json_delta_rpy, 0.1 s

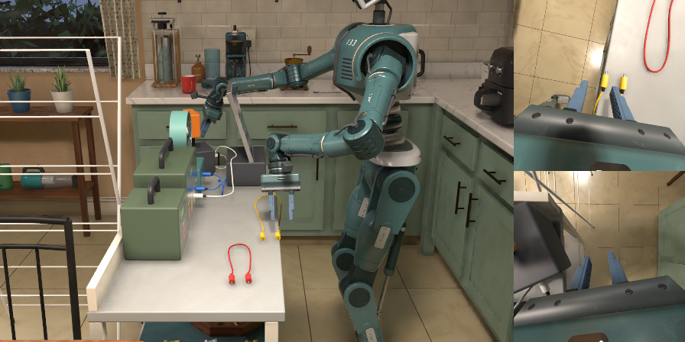R 638 -392 910, 41 -10 -91, 17 -97 18, 30. L 346 365 858, -3 43 -90, 100 -2 -4, 41. Base. Camera 417 1870 1494, 0 -95 -31, -100 0 0

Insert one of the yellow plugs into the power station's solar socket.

{"left": {"position": {"x": 0.0, "y": 1.6, "z": -2.8}, "rotation": {"roll": 0.6, "pitch": -0.4, "yaw": 0.9}}}
